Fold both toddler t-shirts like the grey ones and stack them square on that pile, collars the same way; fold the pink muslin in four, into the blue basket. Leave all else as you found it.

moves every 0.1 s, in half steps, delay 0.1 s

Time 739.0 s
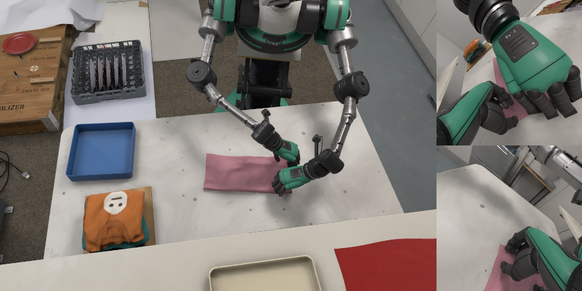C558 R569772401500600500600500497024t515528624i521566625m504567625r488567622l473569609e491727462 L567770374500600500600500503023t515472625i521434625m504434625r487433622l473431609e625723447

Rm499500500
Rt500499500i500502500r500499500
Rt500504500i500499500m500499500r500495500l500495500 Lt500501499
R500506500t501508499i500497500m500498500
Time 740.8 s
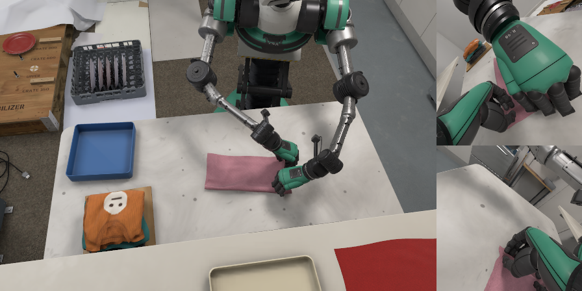C558 R568772401500600500600500497001t516543621i521558623m504560624r488559622l473561609e491727462 L566770374500600500600500503003t516459621i521443623m504440624r487442622l472440609e625723446

R496504500t502515493i500491497m500495499r500498500l500498500 L498504501t501490496i500506498m500503499
R494506501t502516493i499490497m500496499 L496504502t502483493i499510497m500504499l500501500
Rt502517492i499488496m500496499r500498500l500498500 L496504500t502482492i499511497m500504499
R496506500t502518492i499487496m501496499r500498500l500498500 L496506500t502481491i499512496m500504499r500501500l500502500
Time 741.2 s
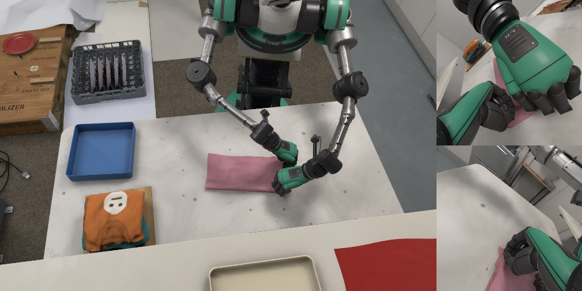C558 R568772401500600500600500497000t516546620i521558624m504556623r488557622l473559609e491727462 L566771374500600500600500503000t516457621i521443623m504443623r487444622l472441609e624723447

R493508499t503518491i500486495m501495499l500498500 L497506499t502480490i500513495m500504499r500502500
R493508499t503519490i500485494m501495498r500498500l500498500 L497506499t503479490i500514495m500504499r500503500l500502500
Rt503520490i499484494m500494498r500498500l500498500 L496506497m500504499l500502500
R496508500l500498500 Lt502479490m500504499r500502500
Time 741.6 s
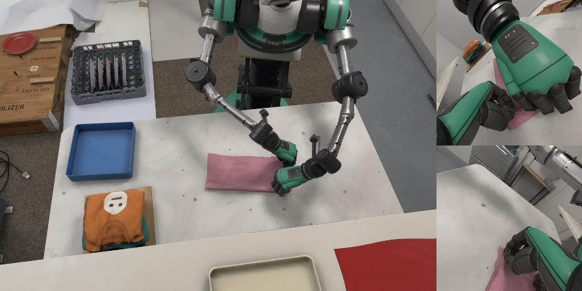C558 R567772401501600500600499497000t516546621i522557624m505555624r488555622l473557609e490727462 L565770374500600500600500503000t516456621i522444624m504446623r487445622l472443609e624723446

R496506500 Lt502478489i498515494m500505498l501502500
Rt503521489m500494497r500499500l500499500 Lr500501500
R497508499i499484494l500499500 Lr500501500l500502500
Rr500499500 L500506500r500501500
hold
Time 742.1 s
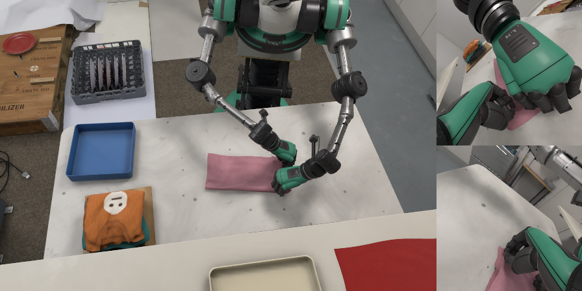C558 R567772401501600500600499497000t515546621i521557625m504555624r488553622l473554609e490727462 L564770374500600500600500503000t516456621i522444624m504447623r487448622l472446609e623723446

Rm501493498 Lt503478489i498516494
Rr500499500
Ri499484493l500499500 Lt503477489m501505498r500501500
Rt503522489m500493497
Ri499483493 Ll500501500
Li497516493r500501500
Rt503519490i499485494m501495497l500501500 Lt503477488i497517493m500506498
R500508500t501507497i499491497m501498499r500502500l500503500
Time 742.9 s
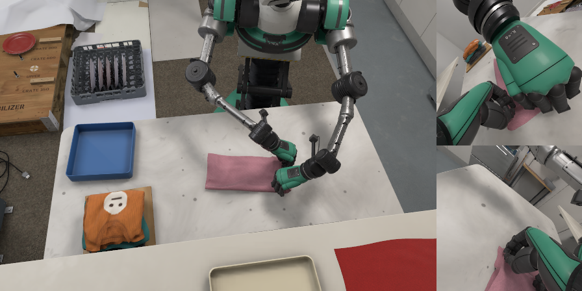C558 R567772401501600500600499497000t515546621i522557625m503554624r488552622l473553609e490727462 L564770374500600500600500503000t516456622i522444625m504448623r487449622l472447609e623723446

R502508499t500491502i499501500m501505500r500508500l500506500
R503508501t499489503i499502501m500504501r500505500l500506500 Lt504476488
R503508501t500485503i499506501m500509501r500508500l500507500 Lr500501500l501501500
R504506498t500489502m500506501r500503500
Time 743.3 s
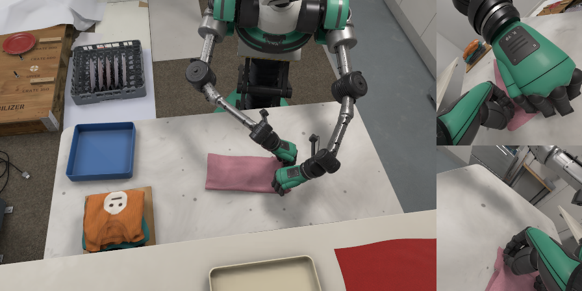C558 R567772401500600500600500497001t515540623i521556624m504556624r488557622l473558609e490727462 L564770374500600500600500503000t514456622i519444625m504448624r487450622l472448609e623723446

R504508498t500486502i500511501m500510501r500507500l500506500 Li501518493
R502508499i501508501m500505501r500502500l500502500
R502508499t500486501i501511500m500508500r500506500l500505500 Li500519492m501506497
R502508499t501487500m500506500l500504500 Lt503475487
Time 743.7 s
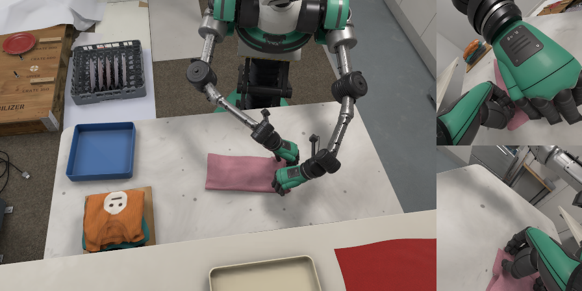C558 R569772401500600500600500497019t515531624i521564625m504565625r488563622l473565609e491727462 L564770374500600500600500503000t515456622i522444625m504448624r487451622l473449609e623723446

Rt501488500i500502500m500503500 Ll500501500
R499508498i500497500m500498500 Lt504476488
Rt501507499i500497499m500498499r500498500l500498500 Lr500501500
Rt501520497i499493498m500496499
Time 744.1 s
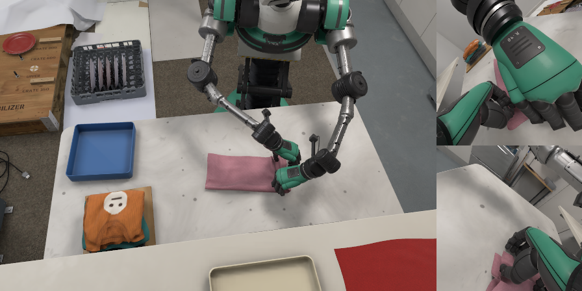C558 R569772401500600500600500497034t515521624i521570626m504569625r488567622l473569609e492727462 L564770374500600500600500503000t514455622i520444626m505448624r487451622l473449609e623723446

Rt502530493i499489497m500495498
R500508500500500500500t503527491i499489497m500494498 Li499519492
Rt502514495i500493498r500498500l500498500
Rt500500501i500499500m500498500r500497500l500497500
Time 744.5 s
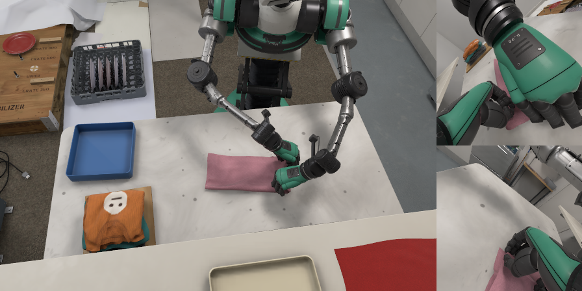C558 R569772401500600500600500497001t516546619i520560623m504564623r488565622l473566609e492727462 L564770374500600500600500503000t514455622i520444626m504448624r487452622l473450609e623723446

Rt500495503i500501501m500500501r500497500
Rt500494503r500497500l500498500 Lm500507497
R499500498t500493503i500502501r500497500l500498500 Lt505476487
R499496498t500493502i500503501l500498500
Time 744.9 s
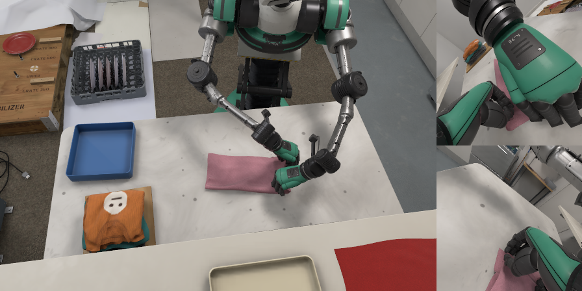C558 R569772401500600500600500497004t516543621i520560623m504563624r488562622l473564609e492727462 L564770374500600500600500503000t514455622i517444626m504448624r487452622l473450609e623723446

R500492500t499494502m500500501 Lt505475487
R503488501500504500500t499487502i501505501m500504501r500507500l500507500
R500490500499508498500t499490502
R499494498499506498500l500506500
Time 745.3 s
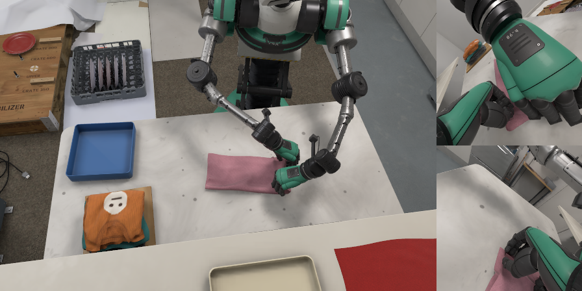C558 R569771401500600500600500496014t515535623i521563624m504564625r488561622l473563609e491727462 L564770374500600500600500503000t514455622i517444626m503449624r487452622l473450609e623723446

Rm500501500 Li503520492
hold
hold
L500500500500500500500l500501500
Lr500501500
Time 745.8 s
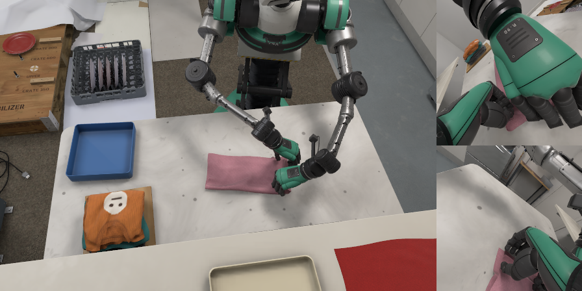C558 R569770401500600499600499494025t514527625i521566625m504567625r488567622l472569609e490727462 L564770374500600500600500503000t514455622i516444626m503449624r487452622l473450609e623723446

hold
hold
hold
R500498500500502500500
R500498500500504500500
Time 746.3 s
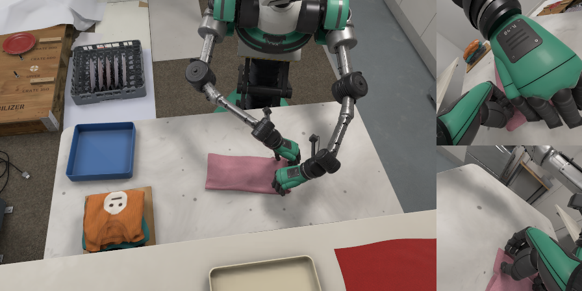C558 R569770401500600499600500494025t514527625i521566625m504567625r488567622l472569609e490727462 L564770374500600500600500503000t514455622i517444626m503449624r487452622l473450609e624723446

R498498501499508498500
R498496501499512498500
R498494501501514497500
R498494501501514497500
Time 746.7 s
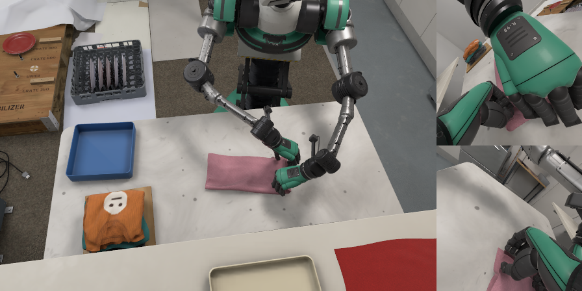C558 R569769401501600499599499488025t514527625i521566625m504567625r488567622l472569609e488727463 L564770374500600500600500503000t514455622i517444626m503449624r487453622l473450609e624723446

R498496501499516498500
R499498503499516498500
R496498502501516497500
R498498501501514497500
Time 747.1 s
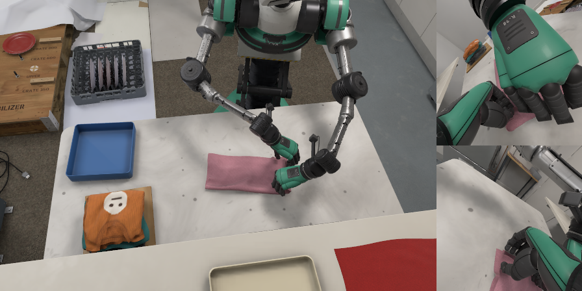C558 R568768401503600499597497476025t514527625i521566625m504567625r488567622l472569609e485727464 L564770374500600500600500503000t514455622i517444626m503449624r487453622l473450609e624723446

R498498501499514498500
R496500502500516500500
R498500501499516498500
R498500501499516498500
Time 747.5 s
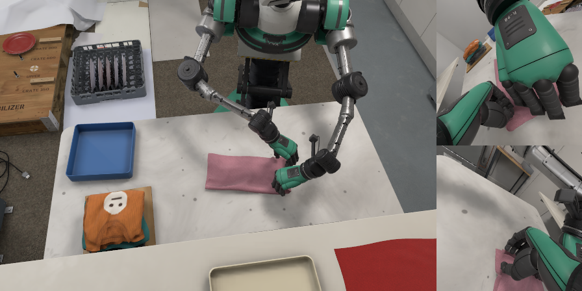C558 R568768401504600499594496465025t514527625i521566625m504567625r488567622l472569609e482728465 L564770374500600500600500503000t514455622i517444626m503449624r487453622l473450609e624723446

R496502502499516498500
R498500501499516498500
R498500501500516500500
R498500501500514500500
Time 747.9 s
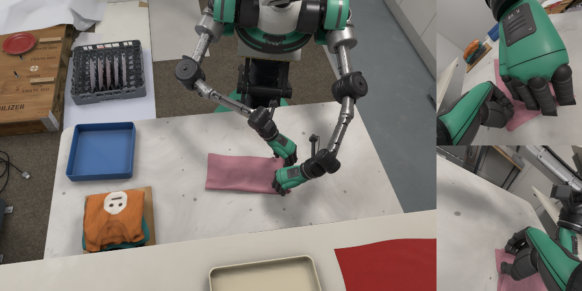C558 R567768401505600497589494454025t514527625i521566625m504567625r488567622l472569609e480729467 L564770374500600500600500503000t514455622i517444626m503449624r487453622l473450609e624723446

R500502500499512498500e492496502
R500504500499510498500
R500508500500506500500
R500514500
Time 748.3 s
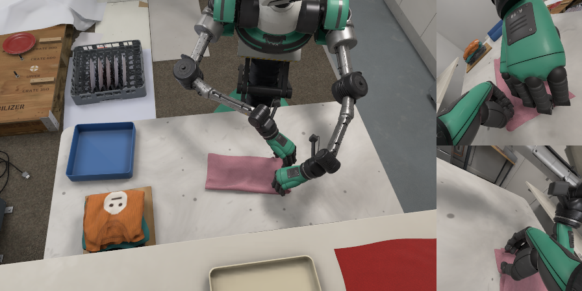C558 R567769401505600497584494446025t514527625i521566625m504567625r488567622l472569609e478728467 L564770374500600500600500503000t514455622i517444626m503449624r487453622l473450609e624723446

R500510500
hold
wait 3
R500502500
R500508500
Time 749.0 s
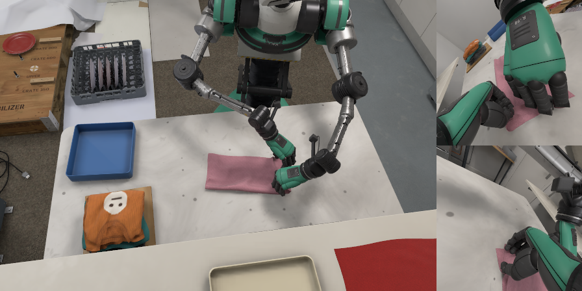C558 R567771401505600497583494445025t514527625i521566625m504567625r488567622l472569609e479729467 L564770374500600500600500503000t514455622i517444626m503449624r487453622l473450609e624723446

R500510500
R503508501
R501508502
R500508500
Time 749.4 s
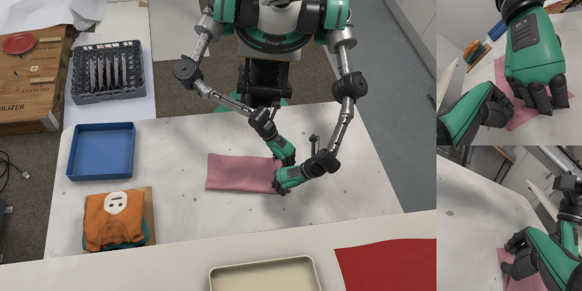C558 R567771401505600497583494445025t514527625i521566625m504567625r488567622l472569609e479729467 L564770374500600500600500503000t514455622i517444626m503449624r487453622l473450609e624723446

Rt502500499
hold
R500508500t502500500
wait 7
R501510502501502502500
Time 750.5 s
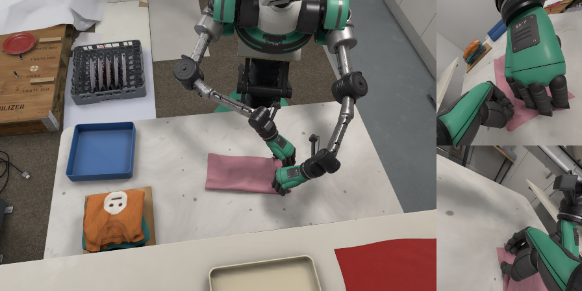C558 R567772401505600497583494445024t515527624i521566625m504567625r488567622l472569609e479729467 L564770374500600500600500503000t514455622i517444626m503449624r487453622l473450609e624723446

R501510502502502504500
R502510499504500505500
R502508499504500505500t502500501
R500508500
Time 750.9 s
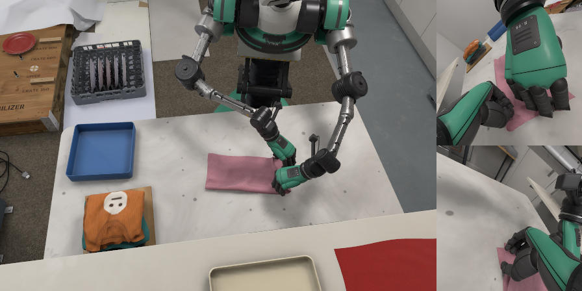C558 R567772401502600499583497445024t515527624i521566625m504567625r488567622l472569609e480729467 L564770374500600500600500503000t514455622i517444626m503449624r487453622l473450609e624723446

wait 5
Rt502499500
hold
hold
hold
hold
R501508502503500501500
R500510500504500503500
R500510500502500504500
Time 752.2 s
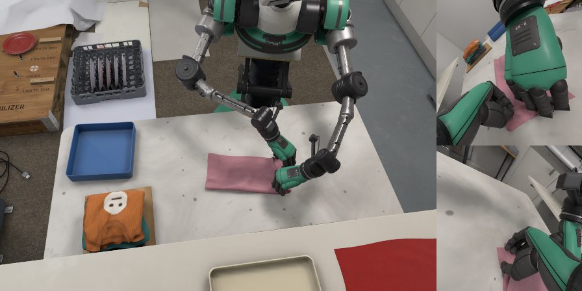C558 R567772401501600499583499445024t515528624i521566625m504567625r488567622l472569609e481728466 L564770374500600500600500503000t514455622i517444626m503449624r487453622l473450609e624723446

Rt502499501
R499508503i499500501
Rt501501500m500499500r500499500l500499500
R500510500t500506499i500499500r500495500l500495500
R501510497t500512497i500496499m500497500r500494500l500494500
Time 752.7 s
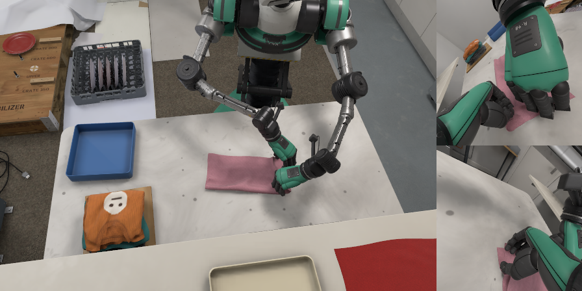C558 R568772401500600500583500445023t516528625i521565625m504566625r488566622l472568609e482728466 L564770374500600500600500503000t514455622i517444626m503449624r487453622l473450609e624723446

Rt501516495i500493498m500496499
R500508500t501517495i500492498m500495499
R500508500t501515494i500491497m500495498r500498500l500498500
R502508499t501514494i500491497m500495499
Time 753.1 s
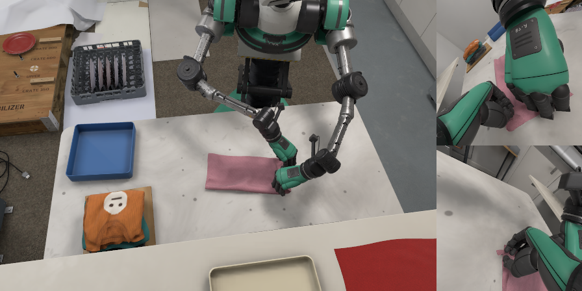C558 R568772400500600500583500445003t516543621i521559624m504562624r488561622l472563609e482728465 L564770374500600500600500503000t514455622i517444626m503449624r487453622l473450609e624723446

R502508499t501511495m500496499r500498500l500498500
R502508499t502510496i499492498m500496500r500498500l500498500
R502508499t502511495i499492497m500496499r500498500l500498500
R502510499t503512494i499490497m500496499r500498500l500498500
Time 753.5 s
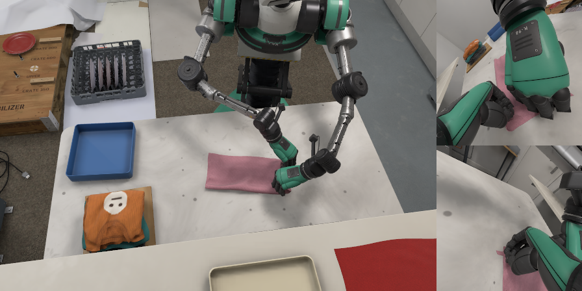C558 R569772400500600500583500445000t515550618i521556623m504557623r488559622l472561609e483728465 L564770374500600500600500503000t514455622i517444626m503449624r487453622l473450609e624723446

R501510497t503514494i499489497m500496499r500497500l500497500
R501510497
R501510497t504514493i499488496m501497499r500498500l500498500
R501512497t504516492i500487495m501495499r500498500l500498500
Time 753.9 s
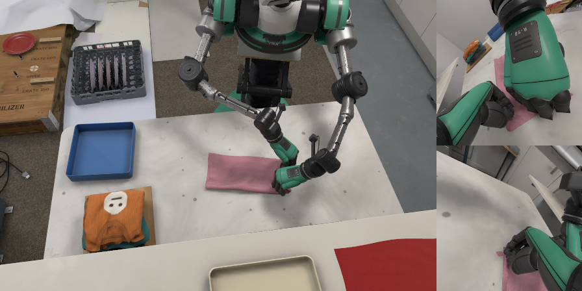C558 R569772400500600500583500445000t514550619i520555624m504554623r488556622l472558609e483728465 L564770374500600500600500503000t514455622i517444626m503449624r487453622l473450609e624723446

R502510499r500498500l500498500
R500510500m500495498
Ri498487495r500498500l500498500
Rt504517492m500495498
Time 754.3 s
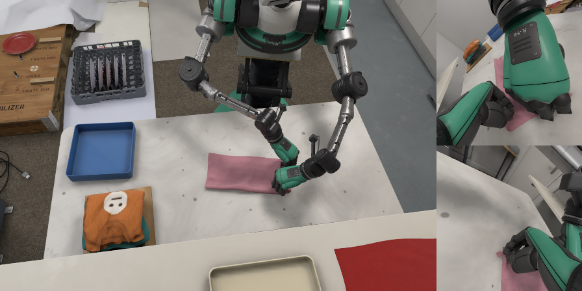C558 R569772399500600500583500445000t514551619i522554624m504554624r488553622l472555609e484728465 L564770374500600500600500503000t514455622i517444626m503449624r487453622l473450609e624723446

Rt504517491
hold
Rt505518490i499486494m500494497r500499500l500499500
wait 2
R497508499 L499500498
R497504499 L499496498
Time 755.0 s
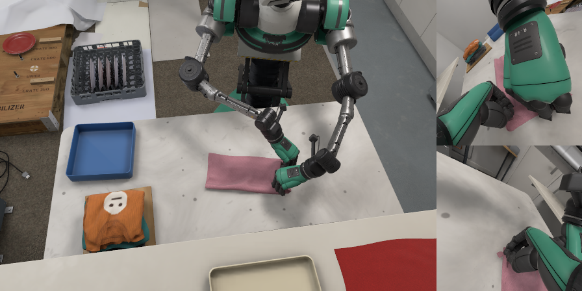C558 R570772399500600500583500445000t513551619i520555624m503553624r488551622l472553609e484728465 L564770374500600500600500503000t514455622i517444626m503449624r487453622l473450609e624723446

R496500500 L497490499
R496494500 L497486499
R494486501 L496484500
R496480500i500484493 L496482500
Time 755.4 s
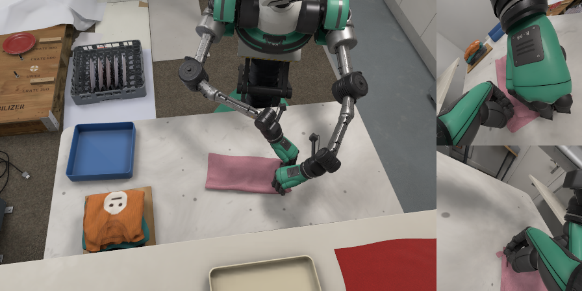C558 R569771399499600500583501445000t514551619i520556625m503553624r488551622l472553609e484728465 L564768374500600500600500503000t514455622i517444626m503449624r487453622l473450609e624722446

R496480500 L496480502
R496480502 L496480502
R496482502t504517491i497486494r500499500 L496480500
R496484500t500491505i497498501m501498501r500496500l500496500 L496484500
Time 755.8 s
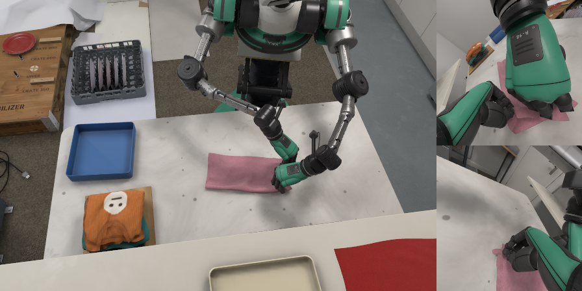C558 R568767399499600500583501445000t515553619i524553624m503553624r488551622l472553609e483726464 L563764374500600500600500503000t514455622i517444626m503449624r487453622l473450609e623721446

Rr499500500l501500500
Ri498496500m501497501r500501500
Rt502502499i499493497m500498499l500502500
R500498500t502503499i499493497 L503504501
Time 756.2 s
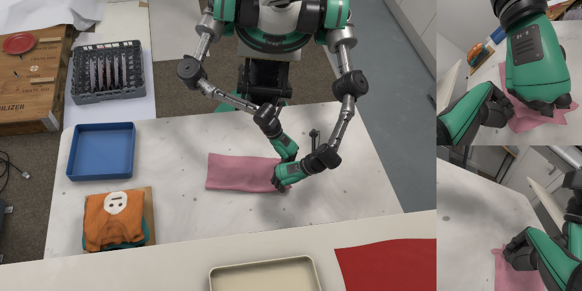C558 R567765399499600500583501445000t514548622i521555626m504552625r487551622l473553609e482725464 L562762374500600500600500503000t514455622i517444626m503449624r487453622l473450609e623720445

Rt501499501i500496498m500500499 L505510502
Rt501497501i500496499 L508514503
Ri500496499 L509518505
L509520505
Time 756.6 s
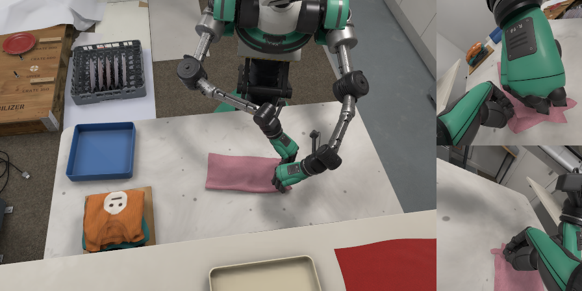C558 R567765399499600500583501445000t514549622i522555626m504552625r488551622l472553609e482725464 L563765374500600500600500503000t514455622i517444626m503449624r487453622l473450609e624721446

Rt500497501i499497499 L508518503
Rm499500500 L506512504
Rt500497500i500497499 L505508502
L505504502t504479490i503518493m501505498r500498500l500498500
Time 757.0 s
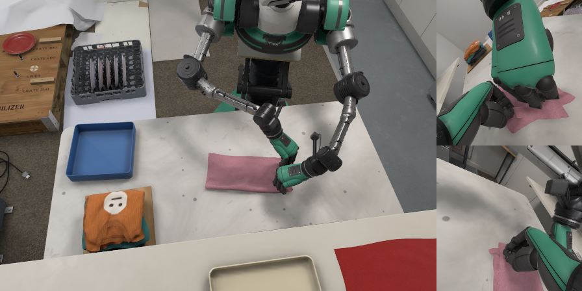C558 R567765399499600500583501445000t514548622i522555626m503552625r488551622l472553609e482725464 L565768375500600500600500503000t514455622i517444626m503449624r487453622l473450609e626723447

L507502501t502491497i503511496m501501499r500496500l500496500
Rt500497501m501500500 L507500501t501508502i503499499m501492501r500491500l499489500
L507500501t499508502i501499499m501495501r500493500l500495500
L505498502t499513502i501496499m500492501r500493499l499491500
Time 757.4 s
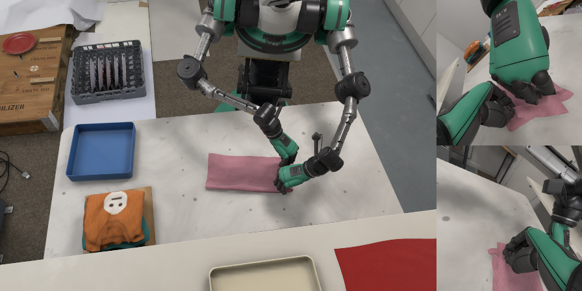C558 R567765399499600500583501445000t514547621i522554626m503552625r488551622l472553609e482725464 L566769375500600500600500503000t515457623i520443626m504445625r487447622l472444609e627724447

L505498502i501496500m500497500r500497500l500497500
L505500502t500507500i500494500m500494500r500492500l500493500
L507500501t500502500i500497500m500498500r500496501l501498500
L507500501t500504500i500495500m500495500r500492500l501493500
